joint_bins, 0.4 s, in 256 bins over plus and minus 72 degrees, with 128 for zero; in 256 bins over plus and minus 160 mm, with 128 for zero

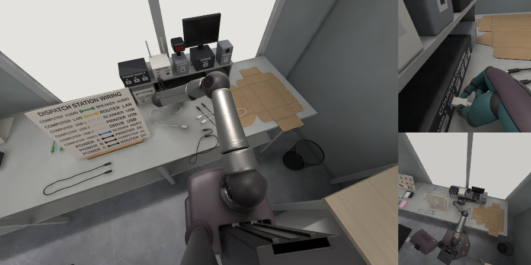R joints -7 77 46 70 69 -78 -1, 705 206 41, 66 10 -75, 16 -99 0, 2, tips 14 35 123, 16 60 125, 7 45 63, -10 43 56, -22 42 51. Torso joints 685. Base. Head -6 61. Camera 6 147 753, 48 -5 -87, -11 -99 0

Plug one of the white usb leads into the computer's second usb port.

129 127 128 132 128 128 130 0 128 128 128 128 128 128 128 128 128 128 128 128 128 128 128 128 128 128 128 128 128
